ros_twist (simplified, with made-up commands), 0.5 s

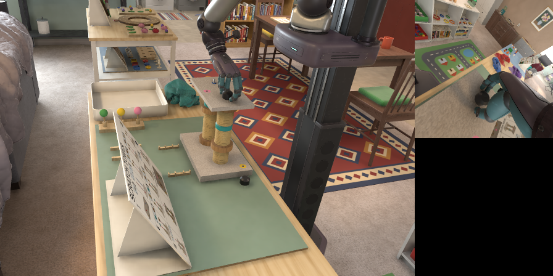R 367 73 310, 0 0 -100, -32 95 0, 44, tips 15 17 124, 24 76 125, 6 76 125, -10 40 66, -21 39 60. Base. Camera 795 1062 773, -30 -81 -51, -95 31 8

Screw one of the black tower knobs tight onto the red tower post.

twist: {linear: {x: 0.000, y: 0.001, z: 0.001}, angular: {x: 0.01, y: 0.00, z: 1.92}}
gripper: {position: 0.044}
thumb: {thumb_x: 0.000, thumb_y: 0.000, thumb_z: 0.000}
index: {index_x: 0.000, index_y: 0.000, index_z: 0.000}
middle: {middle_x: 0.000, middle_y: 0.000, middle_z: 0.000}
ring: {ring_x: 0.000, ring_y: 0.000, ring_z: 0.000}
little: {little_x: 0.000, little_y: 0.000, little_z: 0.000}
cmd_vel: {linear: {x: 0.000, y: 0.000}, angular: {z: 0.000}}
